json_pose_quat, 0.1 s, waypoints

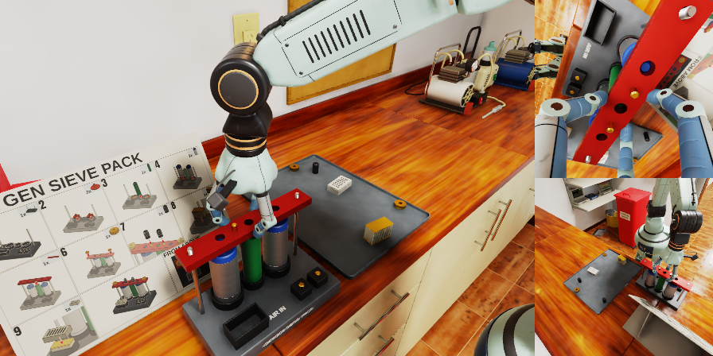R 451 274 192, 9 -2 -100, 99 -9 9, 55, tips 0 -31 146, 31 22 149, -31 22 149. Base. Camera 98 545 570, 62 -56 -55, -68 -73 -2
{"arm": {"position": [0.451, 0.274, 0.192], "rotation": [0.037, 0.738, 0.673, 0.025], "gripper": 0.055, "thumb": [0.000, -0.031, 0.146], "index": [0.031, 0.022, 0.149], "middle": [-0.031, 0.022, 0.149]}, "base": [0.000, 0.000, 0.000]}

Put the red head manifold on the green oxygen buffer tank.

{"arm": {"position": [0.451, 0.274, 0.184], "rotation": [0.035, 0.735, 0.677, 0.027], "gripper": 0.040, "thumb": [0.000, -0.016, 0.141], "index": [0.024, 0.013, 0.147], "middle": [-0.024, 0.012, 0.147]}, "base": [0.000, 0.000, -0.001]}
